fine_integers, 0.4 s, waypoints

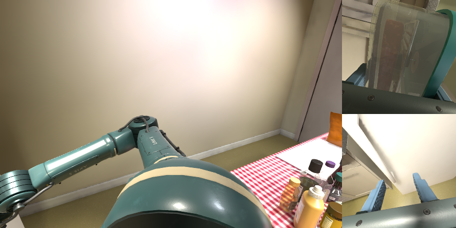R 535 -194 970, 66 39 -65, 49 -87 -3, 55. L 155 374 803, 83 55 -1, 0 1 100, 87. Base. Head -80 20. Camera 46 -91 1356, 17 -92 -34, -98 -18 0
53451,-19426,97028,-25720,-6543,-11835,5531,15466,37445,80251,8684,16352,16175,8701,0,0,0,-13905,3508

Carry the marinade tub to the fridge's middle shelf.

53436,-19462,97037,-25729,-6565,-11835,5531,15471,37442,80609,8537,16032,16418,8100,3286,-5233,-721,-13898,3509
